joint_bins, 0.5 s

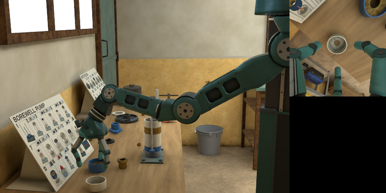R joints 74 50 53 22 -71 145, 288 -571 98, 0 0 -100, -77 64 0, 88, tips 0 -52 152, 45 26 152, -45 26 152. Torso joints 638. Base. Camera 1146 252 565, -80 -56 -20, -57 82 -2

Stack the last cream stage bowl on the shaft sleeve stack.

127 124 100 133 158 115 152 128 128 128 128 128 128 128 128 128 128 128 128 128
